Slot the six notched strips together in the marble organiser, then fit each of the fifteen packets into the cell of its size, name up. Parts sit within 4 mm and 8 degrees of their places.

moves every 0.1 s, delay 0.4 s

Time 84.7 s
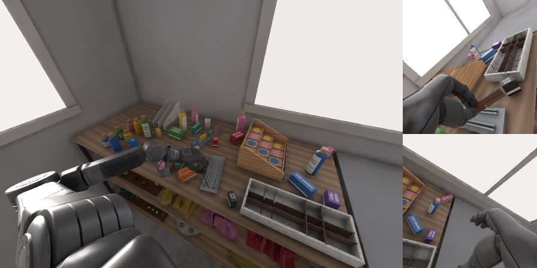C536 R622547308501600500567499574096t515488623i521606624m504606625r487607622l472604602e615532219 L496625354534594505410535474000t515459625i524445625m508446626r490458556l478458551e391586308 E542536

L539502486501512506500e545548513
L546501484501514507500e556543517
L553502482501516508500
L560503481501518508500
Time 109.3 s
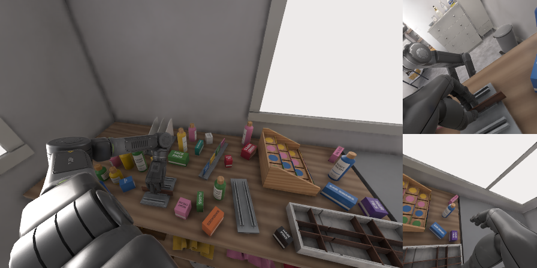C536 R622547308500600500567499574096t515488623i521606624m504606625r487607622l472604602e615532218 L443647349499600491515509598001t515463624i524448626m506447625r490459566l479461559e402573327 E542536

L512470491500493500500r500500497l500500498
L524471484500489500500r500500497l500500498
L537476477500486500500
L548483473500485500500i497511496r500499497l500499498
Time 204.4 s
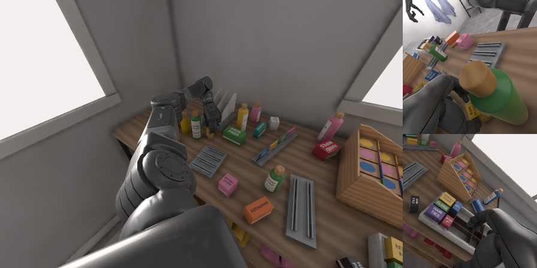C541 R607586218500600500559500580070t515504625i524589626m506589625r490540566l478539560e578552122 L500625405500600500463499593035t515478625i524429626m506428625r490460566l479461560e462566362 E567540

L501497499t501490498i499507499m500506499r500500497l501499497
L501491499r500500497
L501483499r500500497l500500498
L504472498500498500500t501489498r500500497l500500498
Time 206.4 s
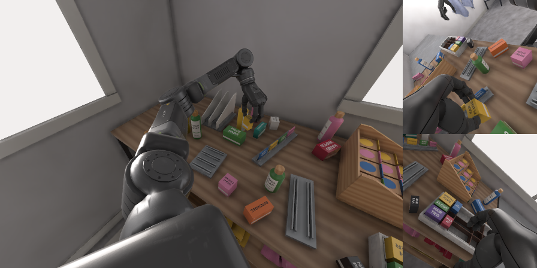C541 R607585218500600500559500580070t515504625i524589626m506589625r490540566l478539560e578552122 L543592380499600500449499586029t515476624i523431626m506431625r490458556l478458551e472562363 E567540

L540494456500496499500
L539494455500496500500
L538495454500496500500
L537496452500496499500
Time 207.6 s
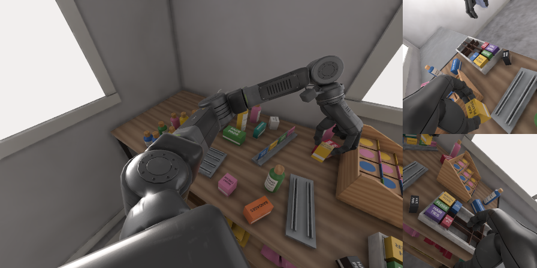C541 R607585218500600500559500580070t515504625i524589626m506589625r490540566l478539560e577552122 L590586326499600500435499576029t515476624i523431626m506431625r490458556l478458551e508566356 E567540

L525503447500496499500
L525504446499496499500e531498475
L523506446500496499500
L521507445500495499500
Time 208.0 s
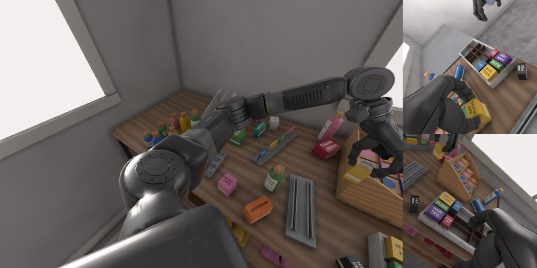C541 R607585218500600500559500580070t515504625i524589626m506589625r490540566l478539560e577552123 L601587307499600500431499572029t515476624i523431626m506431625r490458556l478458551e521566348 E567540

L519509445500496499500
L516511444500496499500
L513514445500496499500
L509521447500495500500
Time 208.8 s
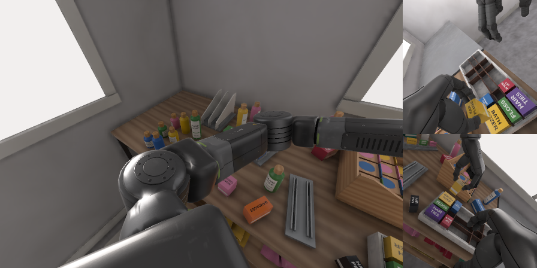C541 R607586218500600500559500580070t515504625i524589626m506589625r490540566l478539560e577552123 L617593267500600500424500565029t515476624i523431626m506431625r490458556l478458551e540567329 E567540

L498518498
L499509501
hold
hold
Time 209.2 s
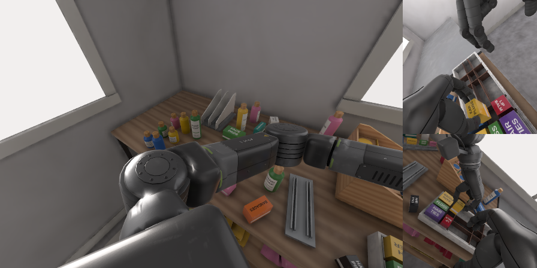C541 R606586218500600501559500580070t515504625i524589626m506589625r490540566l478539560e577552123 L619605253500600500421500561029t515476624i523431626m506431625r490458556l478458551e544571321 E567540

hold
hold
hold
L498499502
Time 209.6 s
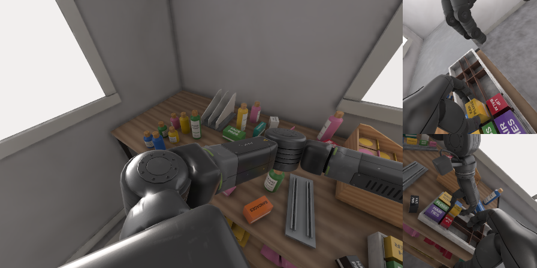C541 R607586218500600500559500580070t515504625i524589626m506589625r490540566l478539560e577552123 L619610253500600500420500561029t515476624i523431626m506431625r490458556l478458551e543574320 E567540

hold
L498499502
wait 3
L498500500
L498502499499499500500
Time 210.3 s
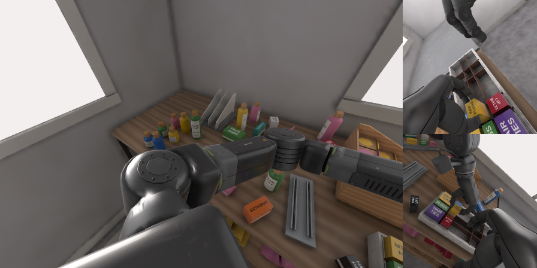C541 R607586218500600500559500580070t515504625i524589626m506589625r490540566l478539560e577552123 L619610253500600500420500561029t515476624i523431626m506431625r490458556l478458551e543574321 E567540

L498504499
L499505500499499499500
L499505500
L499505501
L498505500
L498505500
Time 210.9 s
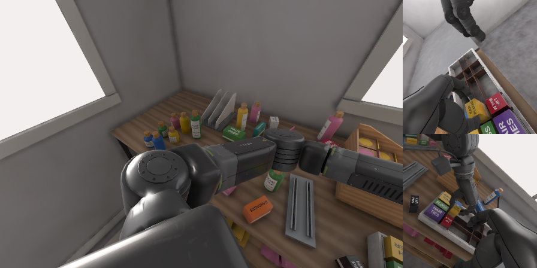C541 R607586218500600500559500580070t515504625i524589626m506589625r490540566l478539560e577552123 L619611253500600499420501560029t515476624i523431626m506431625r490458556l478458551e543576321 E567540

L499505500
L499504501
L499505501
L499505501
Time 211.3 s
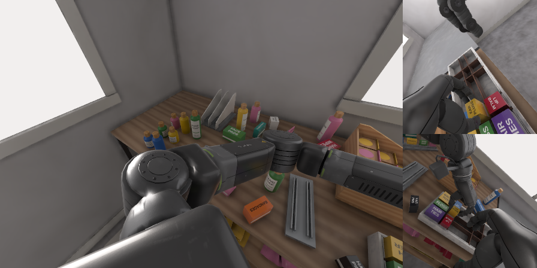C541 R607586218500600500559500580070t515504625i524589626m506589625r490540566l478539560e577552123 L619613253501600499420501560029t515476624i523431626m506431625r490458556l478458551e542577321 E567540

L499504500
hold
L498500500
hold
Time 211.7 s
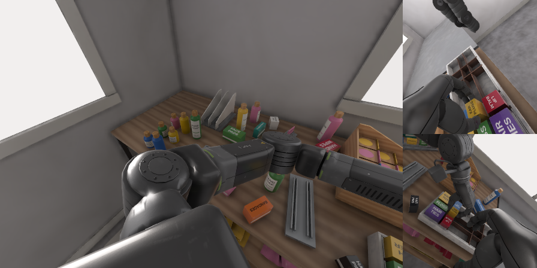C541 R607586218500600500559500580070t515504625i524589626m506589625r490540566l478539560e577552123 L619616253501600499420501560029t515476624i523431626m506431625r490458556l478458551e542578321 E567540

hold
Rt500502500i500498500m500498500 L499498501t501492498i500504499
Rt500505500i500496500m500495500 Lt500497499i500502499m500502499
Ri500496500 Lt500501500i500499500m500499500
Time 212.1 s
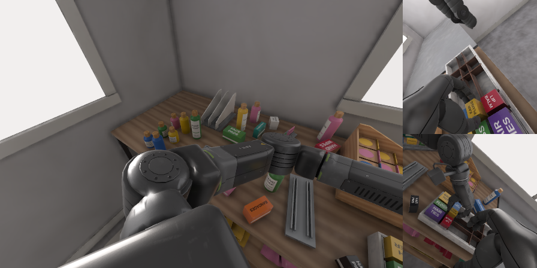C541 R607586218500600500559500580070t515504625i524589626m506589625r490540566l478539560e577552123 L619617253501600499420501560029t515476624i523431626m506431625r490458556l478458551e542579320 E567540

Rt500504500i500496500m500495500 Lt500501500m500498500
Rt500501500i500499500m500499500 Lt500501500i500498500m500498500
Rt500506500i500497500m500497500r500500499l501500499 L499497500t500502500i500497500m500498500
Rt499500500i500499500m500499500r500501500l501500500 L499488500t500505500i500494500m500495500r500500501l500500501
R497499502t500504500i500497500m500497500r500500499l501500500 L498477502t500510500i500490500m500490500r500500503
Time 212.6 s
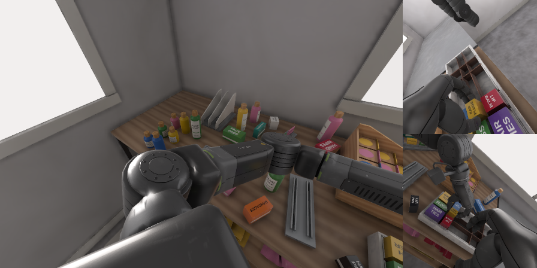C541 R607586218500600500559500580062t515508625i524585626m506585625r490540566l478539560e577552123 L619617253501600499420501560032t515477624i524430625m506430625r490458556l478458551e542579321 E567540

R492500508500497499500t500499500i500499500m500500499r500500501 L494470511500499500500t500509500i500491500m500490500r500501503l501502505
R485502516500493499500m500501500 L489469523500497500500m500494500r500502507l500501503
R475507529499488500500t500499500i500501500 L483475538500495500500l501503504e483487531
R467511539499486500500 L479480549500495500500r500501504l501502503
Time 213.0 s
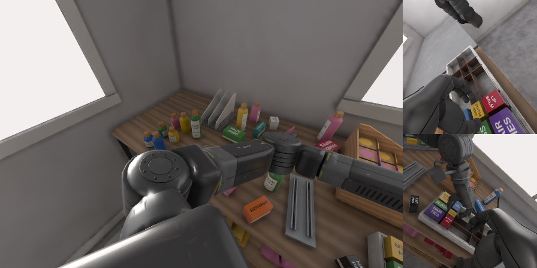C541 R607586218500600500559500580056t515511625i524583626m506582626r490540566l479539559e577552123 L619615253501600499420501560041t515481624i524425626m506426625r490458557l478458552e542578320 E567540

R462513544500485500500 L476486555500495501500r500500502
R462515544501485500500 L475489555500495501500r500500502
R462516543500485500500 L475489555500495500500l500499501
R462517543500485500500 L476490554500495500500
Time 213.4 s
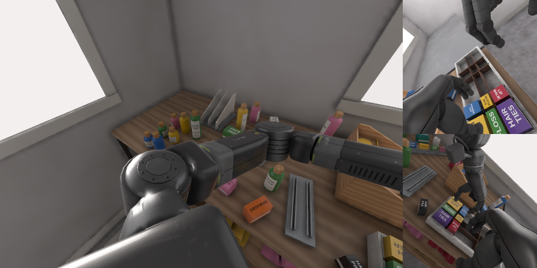C541 R600588226500600500551500586056t515511625i524582626m506583625r490540567l479539559e580552127 L615604263501600499417502556055t515488624i524418626m507418625r490460564l479461556e539574328 E567540

R462517543500485500500e522508546 L476491555500496501500l500499501
R462517543501485500500e518508549 L475492555500496501500e462493528
R463517542500485500500 L475493555501495501500l500500501e460492526
R463517543500485500500 L475493555501495500500e459492523
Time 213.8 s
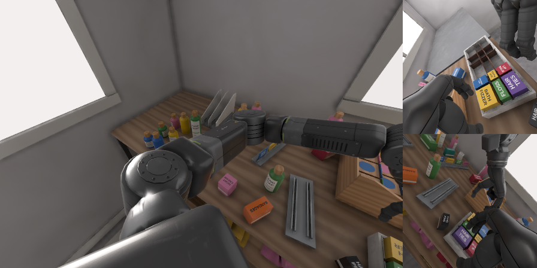C541 R587594242500600500533500595056t515511625i524582626m506583626r490540567l479539559e590555140 L606600283501600499414502550056t515489624i524418626m507418625r490460566l479461558e527572342 E567540

R463518543500486500500 L475496555500495500500e458495520
R463518542501486500500 L476499554500495500500
R463517541501486500500 L480501546500496500500
R462517541501485500500 L484504537501496501500
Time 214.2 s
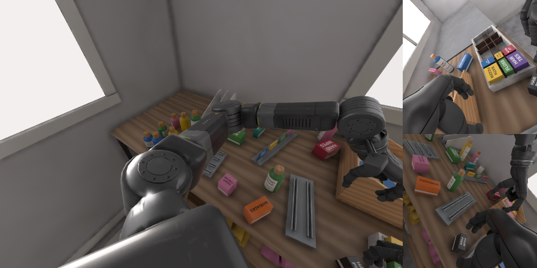C541 R572601258500600499513501599056t515511625i524582626m506583626r490540567l479539559e597558158 L597597304501600499411501545056t515489624i524418626m507418625r490460566l479461559e512570352 E567540

R463516542501485500500 L489507523
R463516542501485500500 L493508514500498500500
R463516542501485500500 L497506505500499500500
R463514541501485500500
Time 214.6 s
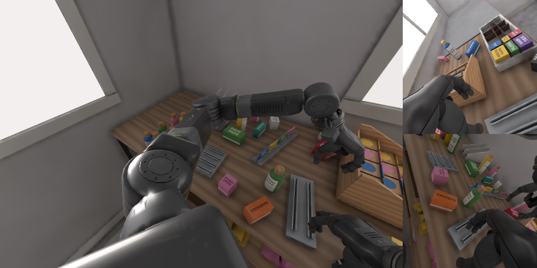C541 R559608275500600499494501600056t515511625i524582626m506583626r490540567l479539559e600563179 L588597323501600499408501540056t515489624i524418626m507418625r490460566l479461560e497568359 E567540

R468511536501486500500
R475508528501489500500
R483504518500492500500
R489501511500494500500
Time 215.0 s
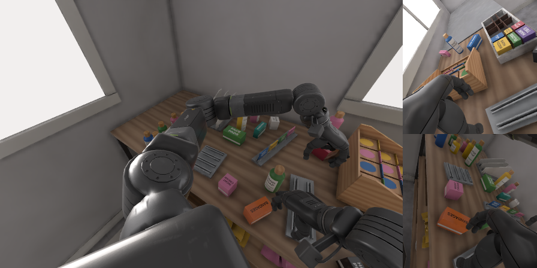C541 R545614291500600500474500597056t515511625i524582626m506583626r490540567l479539559e596567200 L586600329500600499407501537056t515489624i524418626m507418625r490460566l479461560e491569360 E567540

R494499505
hold
R499499499501500500500
hold
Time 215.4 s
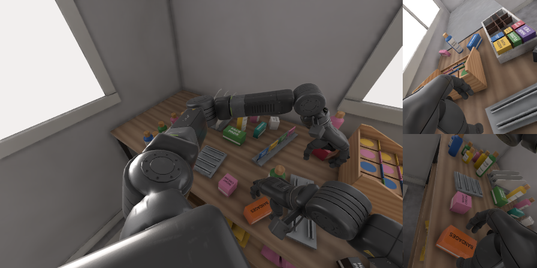C541 R536618301500600499460501592056t515511625i524582626m506583626r490540567l479539559e591569214 L586600329500600500407500537056t515489624i524418626m507418625r490460566l479461560e492569360 E567540

hold
hold
hold
R500499498 L500499497
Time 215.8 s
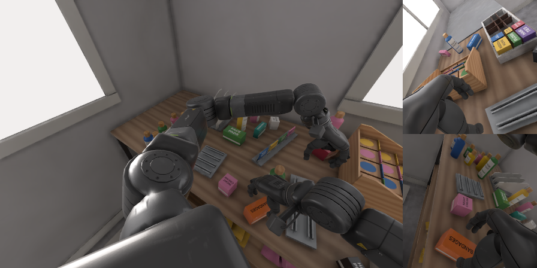C541 R535618303500600500459500591056t515511625i524582626m506583626r490540567l479539559e590569216 L586600329500600500407500537056t515489624i524418626m507418625r490460566l479461560e492569360 E567540

hold
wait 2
R499505499
R498511499
R498516499
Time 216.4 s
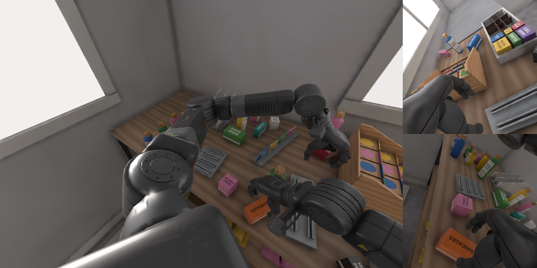C541 R535618302500600500459500591056t515511625i524582626m506583626r490540567l479539559e590569216 L586601328500600500407500537056t515489624i524418626m507418625r490460566l479461560e492569360 E567540

R499515499
R500512499
R500507499
hold
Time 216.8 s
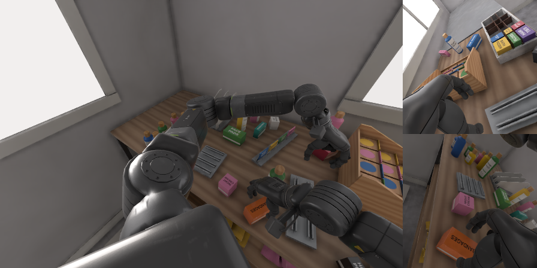C541 R535621302500600500459500591056t515511625i524582626m506583626r490540567l479539559e590570216 L586601328500600500407500537056t515489624i524418626m507418625r490460566l479461560e492569360 E567540

hold
hold
Rt500503500i500497500m500497500 L497499508502500499500
Rt500508500i500492500m500491500 L494499520503499498500
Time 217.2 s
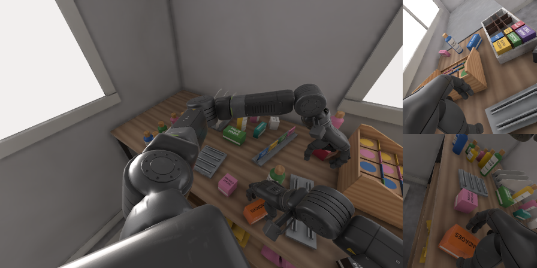C541 R535625303500600500459500591056t515511625i524582626m506583626r490540567l479539559e589573216 L586601328500600500407500537056t515489624i524418626m507418625r490460566l479461560e492569360 E567540

Rt500512500i500488500m500488500 L490498536505498498500
Rt500511500i500489500m500489500 L487498546506498498500
Rt500503499i500498499m500498499r500500499 L485498551507498498500
Rt500506498i499499499m500498498r500500497l500501498 L485499553507498497500
Rt501511498i499497499m500497498l500500497 L486499552507498498500
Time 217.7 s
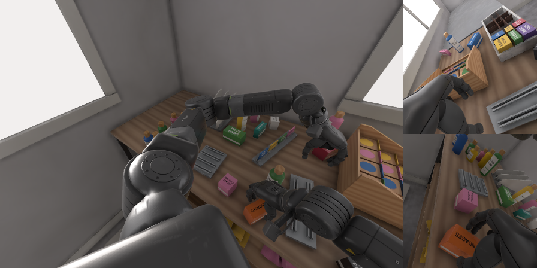C541 R534625303500600500459500591050t515514625i524579626m506579626r490540567l479539559e589573216 L586601332501600502407501537056t515489624i524418626m507418625r490460566l479461560e490569360 E567540

R500498498m500496499r500500497l501500497 L486499552507499498500e481492502
R500492498t501510498i500494499m500494499r500500497l501501497 L486498552507499498500
R501485497500501500500t500510498i500493499m500493499r500500497l501501498 L485499551507498497500
R508479492500505500500r500500497l500500498 L487499544506498498500
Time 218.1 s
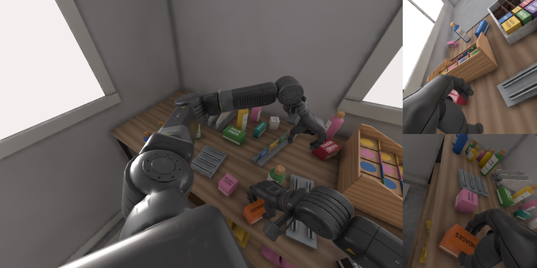C541 R535625302500600500459500591038t515520624i524573625m506573625r490540565l479539559e589573216 L581600351504599510406501534056t515489624i524418626m507418625r490460566l479461560e481567362 E567540

R518476485500509500500r500500497l500500498 L489499536505498498500
R531476476500512500500 L493498524504499499500
R539478469500513500500t501511498r500501497l500501498 L496499516503499499500
R543479466500514500500 L498498507
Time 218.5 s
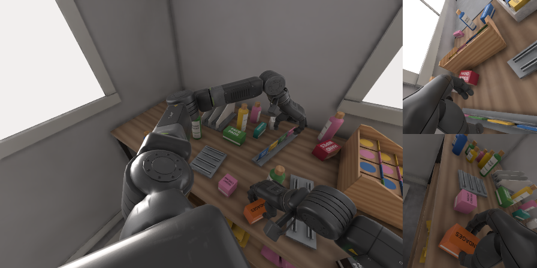C541 R535623302500600500459500591036t515521624i524572625m506572625r490540561l479540555e589572215 L576601372507598518405500532056t515489624i524418626m507418625r490460566l479461560e475565362 E567540

R543480465500514500500
R544481466499513500500
R543482466499513500500r500501499l500501499
R544482466500513500500
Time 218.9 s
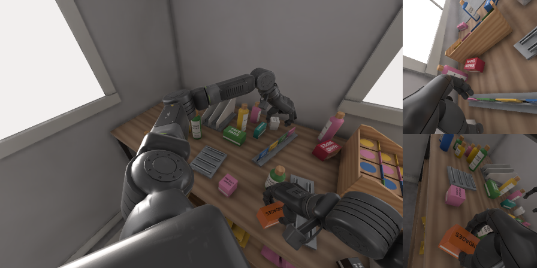C541 R545615295500600500472500596036t515521624i524572625m507572625r490540558l479540553e595567205 L573601383508597524405500531056t515489624i524418626m507418625r490460566l479461560e473564362 E567540

R544481465500514500500
R544482465500513500500r499502499
R543482466500513500500
R544483465500513500500
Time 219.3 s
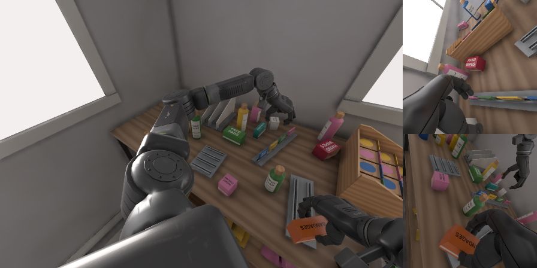C541 R562608282500600500489500599036t515521624i524572625m507572625r490541557l478541551e600562187 L572601384508597524405501530056t515489624i524418626m507418625r490460566l479461560e473564362 E567540

R543484465499514500500
R544484465499514500500
R543485466500513499500
R539488470500512500500
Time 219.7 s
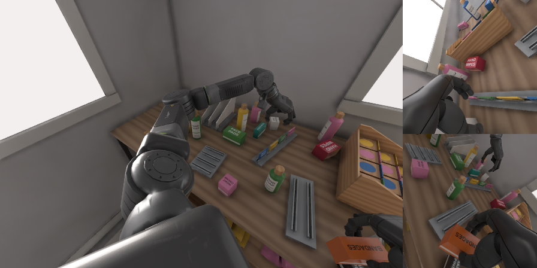C541 R579601269500600500507500600036t515521624i524572625m507572625r490543556l478542551e600559169 L572601384508597524405501530056t515489624i524418626m507418625r490460566l479461560e473564363 E567540

R531492475500510500500
R521494483500508500500
R513496488500506499500
R507497494
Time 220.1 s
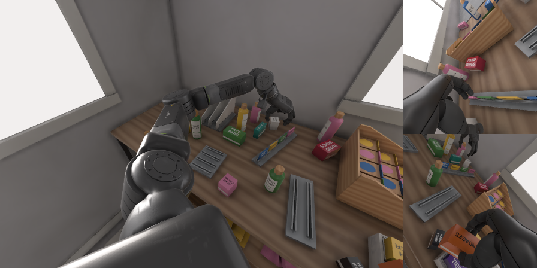C541 R595595257500600500525500597036t515521624i524572625m507572625r490543556l478542551e597556155 L572601385508597524405501530056t515489624i524418626m507418625r490460566l479461560e473564363 E567540

R502499497
hold
hold
hold
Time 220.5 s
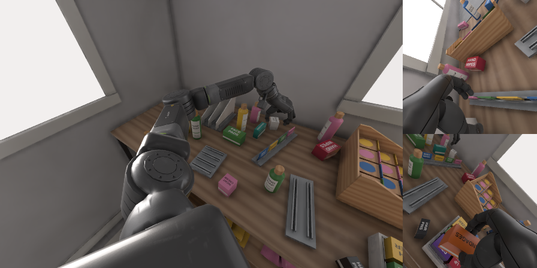C541 R605593249500600500536500593036t515521624i524572625m507572625r490543556l478542551e594555148 L572601385508597524405501530056t515489624i524418626m507418625r490460566l479461560e473564363 E567540

B501499500
B504493500
B511481500
B519467501
B527456501
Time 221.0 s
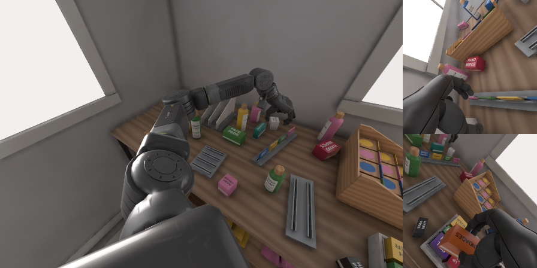C541 R606593249500600500537500593036t515521624i524572625m507572625r490543556l478542551e594555148 L572601385508597524405501530056t515489624i524418626m507418625r490460566l479461560e473564363 E567540

B530451501
R503500499500500501500 B530450500
B527454500
B522463501
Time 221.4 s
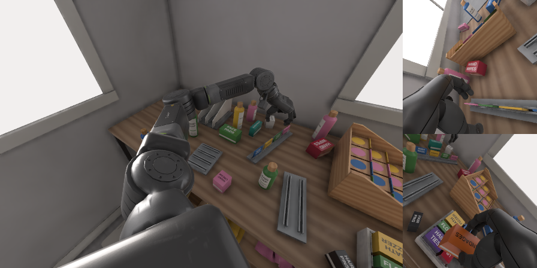C541 R606593248501600500537500593036t515521624i524572625m507572625r490543556l478542551e596555146 L573600384509597524405501530056t515489624i524418626m507418625r490460566l479461560e474564362 E567540

B514476501
B506489500
hold
hold
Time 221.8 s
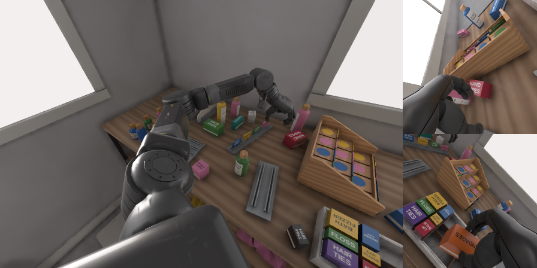C541 R605594249499600500537500593036t515521624i524572625m507572625r490543556l478542551e593555149 L572601385508597524405500530056t515489624i524418626m507418625r490460566l479461560e471564364 E567540

hold
hold
hold
hold
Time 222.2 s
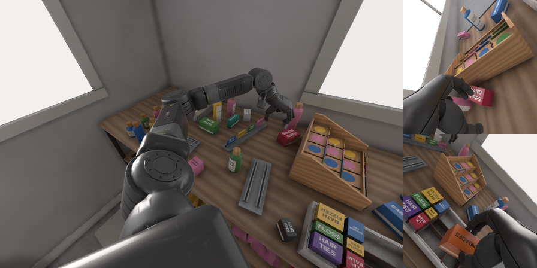C541 R605593249500600500537500593036t515521624i524572625m507572625r490543556l478542551e594555149 L572601385508597524405501530056t515489624i524418626m507418625r490460566l479461560e472564363 E567540

Rt502511498m499494498
hold
hold
R499499499
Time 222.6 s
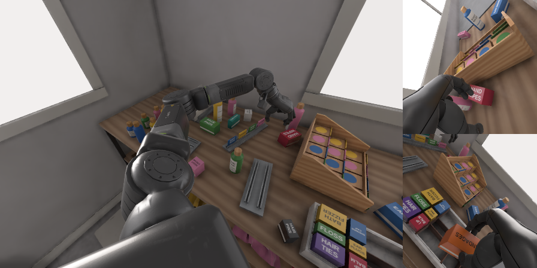C541 R606593249499600500537500593036t515521624i524572625m507572625r490543556l478542551e594555148 L572601385508597524405500530056t515489624i524418626m507418625r490460566l479461560e472564363 E567540

R500500499 L500499499
R500505499e501514501 L500505498e502513499
R500514499e503530503 L500514498e504527499
R500525498500500501500e504543503 L500525498500500501500e505539499
R500529499e505545503 L500528499e505542500
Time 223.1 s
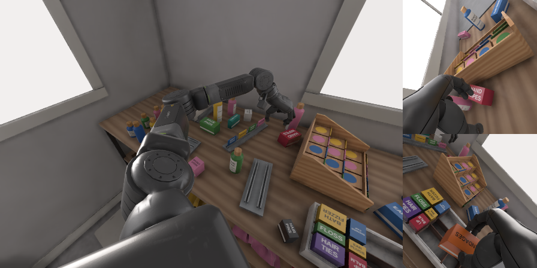C541 R606593249500600500537500593036t516520624i524572625m506571625r490543556l478542551e595555148 L572601385508597524405501530056t515489624i524418626m507418625r490460566l479461560e473564363 E567540

R500528499e505544504 L500527500e504542500
R499522499t500511498e506540504 L499521499e503539500
R498513498e507534505 L499512499500500499500e504535501
R498503498500500499500e505521504 L499502498e503522500
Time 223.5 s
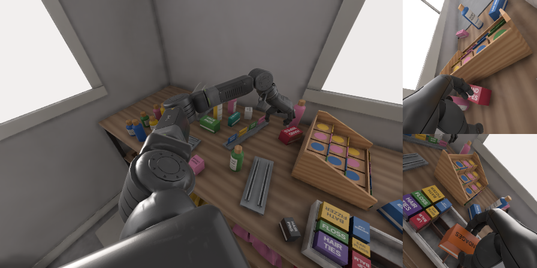C541 R604594248499600500537500593036t516520624i524572625m506571625r490543556l478542551e594560148 L571602384508597524405500530056t515489624i524418626m507418625r490460566l479461560e472568362 E567540

Le503509500
hold
hold
L499500499
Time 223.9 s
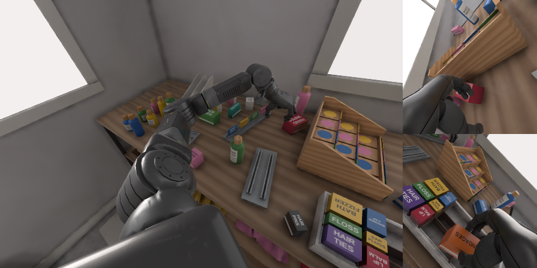C542 R599593246499600500537500593036t516520624i524572625m506571625r490543556l478542551e591565147 L566601382508597524405500530056t515489624i524418626m507418625r490460566l479461560e468573360 E567540

hold
E491500
E471500
Rt499511498 E442500
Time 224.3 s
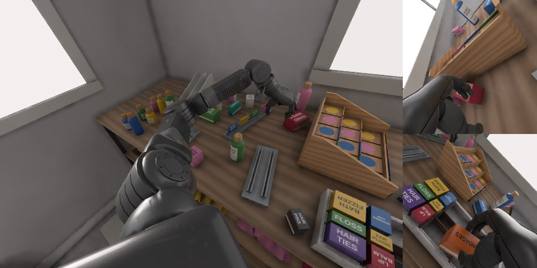C542 R598591246500600500537500593036t516520624i524572625m506571625r490543556l478542551e591565148 L565599381508597524405501530056t515489624i524418626m507418625r490460566l479461560e468573359 E567540

E410500
E381500
E357500
E341500
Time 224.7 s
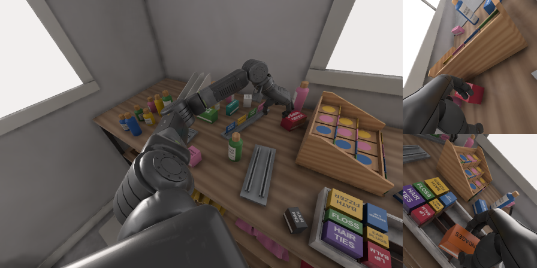C542 R598591249500600500534500594036t516520624i524572625m506571625r490543556l478542551e593565151 L560599384507597524404501527056t515489624i524418626m507418625r490460566l479461560e463573358 E565540

E333500
E333500
E342500
E361500
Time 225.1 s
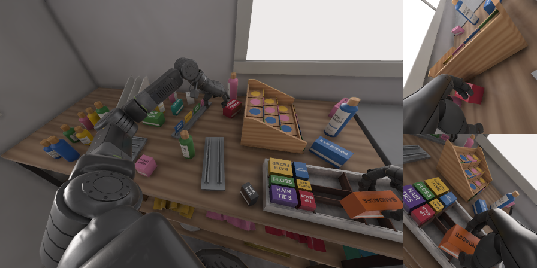C545 R580591290500600500492500600036t515521624i524572625m506572625r490543556l478542551e617565199 L490598397497597525401501484056t515489624i524418626m507418625r490460566l479461560e413573333 E540540

E387500
E418500
E452500
hold
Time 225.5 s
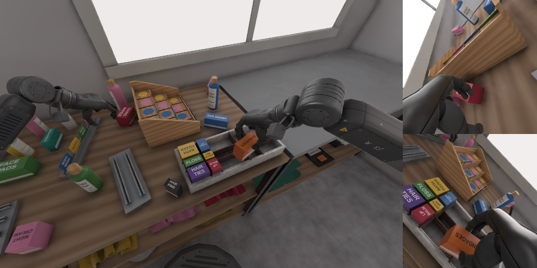C547 R523590331500600500431500572036t515521624i524572625m506572625r490543556l478542551e609564283 L386598356482597517433501426056t515489624i524418626m507418625r490460566l479461560e366572258 E501540

hold
hold
hold
hold
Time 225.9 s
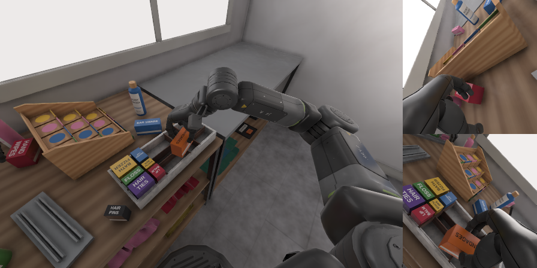C546 R481591334500600500408500539036t515521624i524572625m506572625r490543556l478542551e579565324 L345598303476597509468501405056t515489624i524418626m507418625r490460566l479461560e365573205 E477540

hold
R502488500500502500500
R503477502500504500500
R508463508501506501500
R514461516501508501500
R523475527501509501500
